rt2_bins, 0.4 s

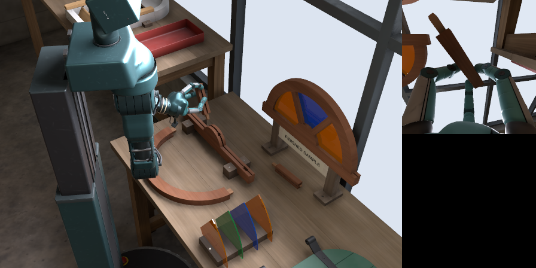R 292 408 221, 79 61 -10, -48 71 51, 32, tips 0 -26 152, 18 10 154, -23 13 153. Base. Camera 165 -1033 1329, 7 74 -67, 100 -10 -1

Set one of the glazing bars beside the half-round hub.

0 130 123 120 127 128 129 224 128 128 128 128 128 128 128 128 128 128 128 128
